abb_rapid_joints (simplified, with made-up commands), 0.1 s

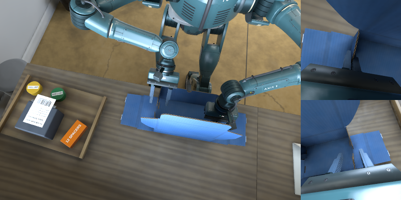R joints 104 37 -105 127 -127 79 -85, 469 -109 77, 65 0 -76, 1 -100 1, 50. L joints 103 33 -111 104 77 -67 75, 515 122 17, 35 0 -94, 1 -100 0, 3. Torso joints 243. Base. Camera 758 -103 828, -35 -5 -93, -19 98 2
T_ROB_R: MoveAbsJ [103.5,37.3,-105.0,126.6,-126.6,79.4,-85.3], v10, fine, tool0;
T_ROB_R: g_MoveTo 50.0;
T_ROB_L: MoveAbsJ [103.1,32.7,-111.3,103.7,76.9,-67.3,75.4], v10, fine, tool0;
T_ROB_L: g_MoveTo 2.7;
Set_torso [243.0];
Set_base [0.0,0.0,0.0];

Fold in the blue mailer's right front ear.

T_ROB_R: MoveAbsJ [99.3,36.3,-107.7,122.9,-132.7,76.0,-85.0], v300, fine, tool0;
T_ROB_R: g_MoveTo 40.0;
T_ROB_L: MoveAbsJ [101.6,32.3,-112.1,102.9,76.4,-66.3,74.9], v100, fine, tool0;
T_ROB_L: g_MoveTo 0.0;
